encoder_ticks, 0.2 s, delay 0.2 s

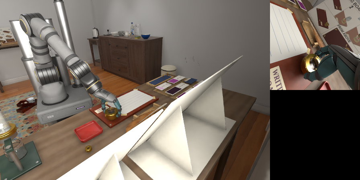R joints -5 11 19 118 23 18 -38, 454 210 776, 0 0 -100, 77 64 0, 52, tips 12 7 104, 19 72 105, 4 72 105. Torso joints 353. Base. Camera 967 54 1144, -78 42 -45, 50 87 -5
1996,2177,2264,3386,2311,2249,1621,52,12,7,104,19,72,105,4,72,105,353,0,0,2048

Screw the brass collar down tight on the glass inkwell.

1542,2162,1894,3401,1669,2271,2622,37,16,32,100,17,55,103,4,62,103,352,0,0,2048
